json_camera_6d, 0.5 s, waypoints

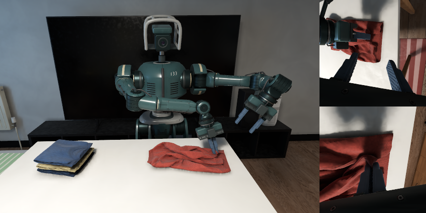R 252 201 896, 30 95 9, 95 -30 0, 3. L 358 80 824, -49 80 35, 82 56 -11, 58. Base. Camera 1373, -1 -94 -33
{"right": {"position": [0.252, 0.201, 0.896], "rotation": [-0.023, -0.087, 0.996, 0.954, -0.301, -0.004], "gripper": 0.003}, "left": {"position": [0.358, 0.080, 0.824], "rotation": [0.289, -0.235, 0.928, 0.821, 0.559, -0.114], "gripper": 0.058}, "base": [0.000, 0.000, 0.000]}

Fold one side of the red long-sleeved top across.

{"right": {"position": [0.255, 0.203, 0.896], "rotation": [-0.017, -0.098, 0.995, 0.954, -0.300, -0.013], "gripper": 0.001}, "left": {"position": [0.358, 0.080, 0.824], "rotation": [0.289, -0.235, 0.928, 0.821, 0.559, -0.114], "gripper": 0.058}, "base": [0.000, 0.000, 0.000]}
